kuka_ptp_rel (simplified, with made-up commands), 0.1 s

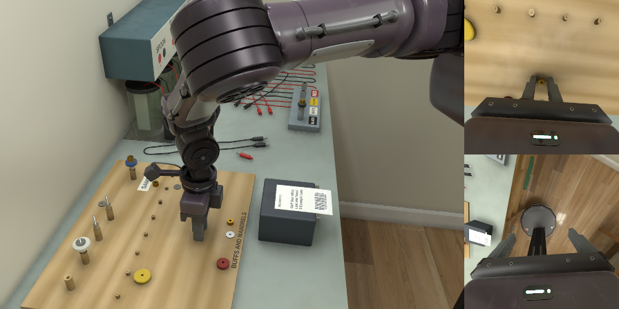R joints 157 23 -123 137 -43 41 -157, 299 -68 323, 0 0 -100, 0 -100 0, 110. L joints 75 109 -116 111 -49 -9 152, 214 504 21, 0 0 -100, 90 -44 0, 23. Torso joints 827. Base. Camera -377 631 635, 78 -25 -58, -30 -95 1

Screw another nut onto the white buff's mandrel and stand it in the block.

L: PTP_REL {A1 0.02, A2 -0.11, A3 0.03, A4 -0.27, A5 -0.10, A6 0.33, A7 -0.08}
L: GRIP(0.2)
